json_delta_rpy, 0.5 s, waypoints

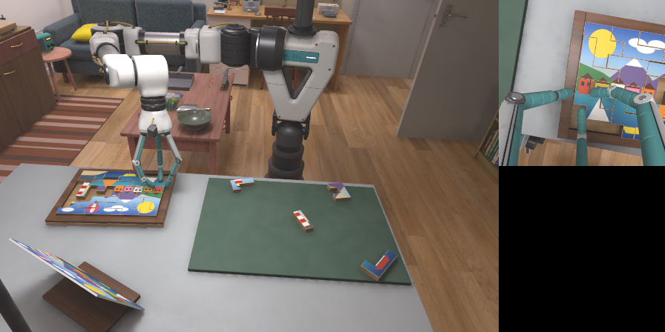R 446 -324 35, 19 5 -98, -16 -98 -8, 29, tips 0 -21 199, 18 10 199, -18 11 200. Base. Camera 1127 24 615, -81 -13 -58, -18 98 4

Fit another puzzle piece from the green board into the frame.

{"arm": {"position": {"x": 3.5, "y": 0.9, "z": -0.3}, "grip": 0.18, "thumb": {"thumb_x": 0.0, "thumb_y": -1.1, "thumb_z": 0.0}, "index": {"index_x": 1.2, "index_y": 0.5, "index_z": 0.1}, "middle": {"middle_x": -1.1, "middle_y": 0.4, "middle_z": 0.0}}, "base": {"forward": 0.0, "left": -0.1, "turn_left": 0.0}}
